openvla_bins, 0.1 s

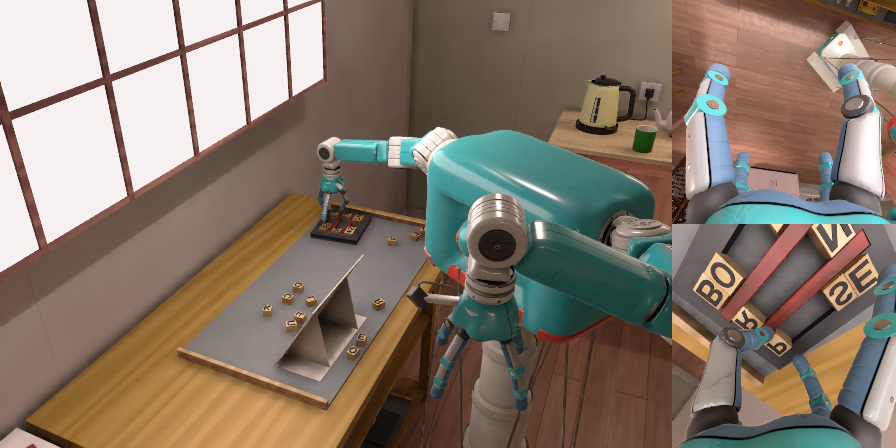R -8 -50 2090, 4 87 48, -95 -12 30, 33, tips 0 -23 123, 96 0 108, 0 23 123, -98 0 106. L 191 193 831, 2 87 50, -55 -41 73, 126, tips 0 73 123, 73 0 123, 0 -73 123, -73 0 123. Base. Camera 1043, -2 -87 -49

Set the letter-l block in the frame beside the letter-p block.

125 137 110 127 122 125 67 128 128 128 128 128 128 128 128 128 128 128 128 128 128 128 128 128 128 255 128 128 128 128 128 128 128 128 128 128 128 128 128 128 128
